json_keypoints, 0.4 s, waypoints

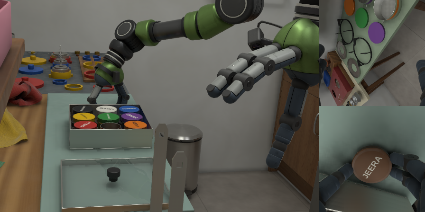R 440 -458 29, -1 0 -100, -90 -43 1, 51, tips 0 -35 145, 12 33 146, -12 33 146. L 369 360 286, 62 31 -72, -65 -31 -69, 126, tips 0 75 145, 12 -74 147, -12 -74 147. Base. Camera 593 815 457, -22 -93 -30, -97 21 7
{"right": {"points": [441.1, -457.0, 148.6, 472.3, -442.5, 28.4, 408.4, -472.6, 28.9], "thumb": [0.0, -35.0, 145.0], "index": [11.5, 32.9, 146.4], "middle": [-11.5, 32.6, 146.3]}, "left": {"points": [294.2, 323.0, 372.5, 321.6, 337.0, 235.4, 416.4, 382.4, 336.9], "thumb": [0.0, 75.2, 145.4], "index": [11.5, -74.1, 146.5], "middle": [-11.5, -74.1, 146.5]}, "base": [0.0, 0.0, 0.000]}

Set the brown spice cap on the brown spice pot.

{"right": {"points": [442.6, -440.5, 214.6, 466.3, -427.8, 94.4, 417.1, -454.4, 94.8], "thumb": [0.0, -20.8, 142.6], "index": [11.5, 21.6, 144.5], "middle": [-11.5, 22.4, 144.5]}, "left": {"points": [294.0, 322.7, 372.8, 321.5, 336.6, 235.7, 416.3, 382.1, 337.2]}, "base": [-0.1, 0.1, 0.000]}
